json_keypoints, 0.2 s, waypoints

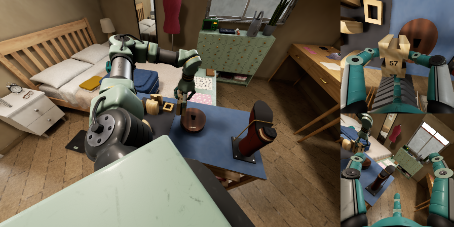R 461 -169 489, 43 90 -7, 90 -43 6, 142, tips 0 -82 147, 71 41 147, -71 41 147. L 406 457 222, -2 5 -100, 99 -15 -3, 70, tips 0 33 144, 39 -25 147, -43 -25 146. Base. Head 58 49. Camera 65 68 686, 35 55 -76, 85 -53 0
{"right": {"points": [409.3, -276.4, 497.9, 388.2, -133.8, 484.1, 534.3, -203.4, 494.5], "thumb": [0.0, -81.8, 146.7], "index": [70.7, 40.8, 146.7], "middle": [-70.7, 40.8, 146.7]}, "left": {"points": [408.4, 450.5, 341.8, 450.7, 450.1, 220.8, 361.9, 463.5, 223.1], "thumb": [0.0, 32.6, 144.4], "index": [39.2, -24.8, 146.7], "middle": [-43.2, -24.8, 146.2]}, "base": [0.0, 0.0, 0.000], "head": [1.008, 0.854]}

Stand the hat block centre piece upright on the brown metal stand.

{"right": {"points": [410.1, -277.4, 497.2, 389.0, -134.8, 483.6, 535.1, -204.4, 493.9]}, "left": {"points": [454.1, 410.5, 331.8, 488.8, 410.9, 211.0, 414.6, 421.7, 213.0], "thumb": [0.0, 25.1, 142.1], "index": [31.1, -18.3, 145.4], "middle": [-36.1, -21.0, 145.4]}, "base": [0.2, -0.3, -0.001], "head": [1.005, 0.854]}
